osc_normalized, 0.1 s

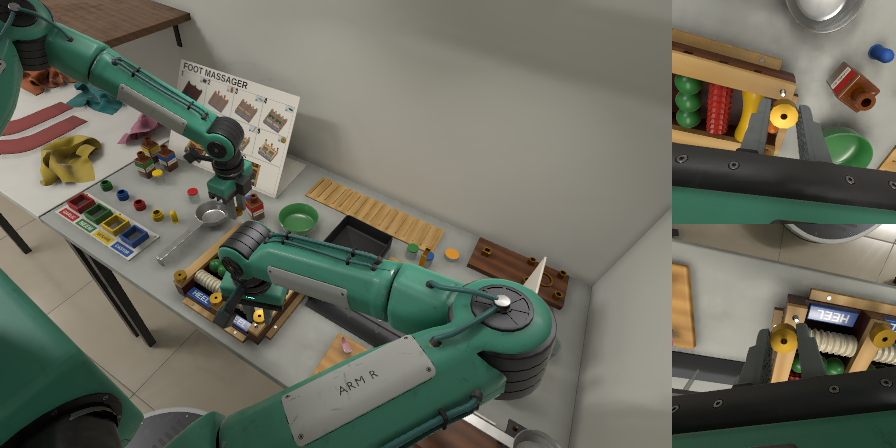R 392 -98 108, 0 0 -100, -43 90 0, 24. L 573 147 112, 1 0 -100, 99 16 1, 26. Base. Camera 149 -403 780, 59 36 -73, 58 -81 6

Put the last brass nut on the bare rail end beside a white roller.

[-0.003, 0.018, 0.004, -0.002, 0.000, 0.325, 1.00, 0.000, 0.000, 0.000, 0.000, 0.000, 0.000, 0.99, 0.000, 0.000, 0.000]
